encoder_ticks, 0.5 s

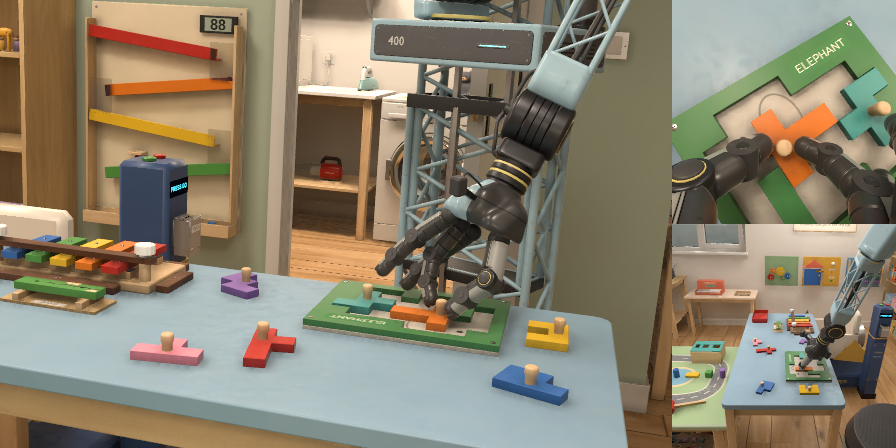R joints -71 65 -27 120 36 -8 126, 530 301 43, 45 -20 -87, -24 -97 9, 19, tips 0 -23 176, 30 101 174, 0 20 178, -30 101 174. Torso joints 674. Camera 1534 885 388, -77 -60 -21, -62 78 6
1244,2793,1743,3415,2458,1954,3487,19,0,-23,176,30,101,174,0,20,178,-30,101,174,674

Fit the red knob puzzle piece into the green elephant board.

1235,2762,1720,3430,2461,1977,3475,22,0,-24,176,30,123,158,0,22,178,-30,123,158,674
